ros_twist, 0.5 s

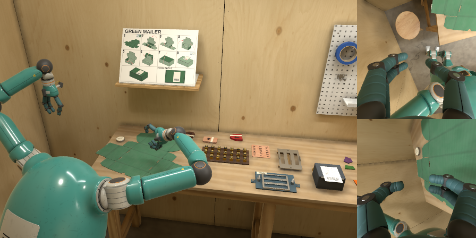R 572 -38 975, 18 89 -43, -5 -42 -90, 46, tips 0 -32 129, 12 31 131, -12 31 131. L 341 357 1141, 1 0 -100, 0 -100 0, 36, tips 0 27 146, 12 -26 147, -12 -26 147. Base. Camera -609 -904 1863, 76 44 -47, 49 -87 -2

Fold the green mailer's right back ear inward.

right_twist: {linear: {x: -0.003, y: -0.107, z: -0.102}, angular: {x: -0.83, y: -0.09, z: 0.21}}
right_gripper: {position: 0.046}
right_thumb: {thumb_x: 0.000, thumb_y: 0.000, thumb_z: 0.000}
right_index: {index_x: 0.000, index_y: 0.000, index_z: 0.000}
right_middle: {middle_x: 0.000, middle_y: 0.000, middle_z: 0.000}
left_twist: {linear: {x: 0.000, y: 0.000, z: 0.000}, angular: {x: 0.00, y: 0.00, z: 0.00}}
left_gripper: {position: 0.037}
left_thumb: {thumb_x: 0.000, thumb_y: 0.000, thumb_z: 0.000}
left_index: {index_x: 0.000, index_y: 0.000, index_z: 0.000}
left_middle: {middle_x: 0.000, middle_y: 0.000, middle_z: 0.000}
cmd_vel: {linear: {x: 0.000, y: 0.000}, angular: {z: 0.000}}
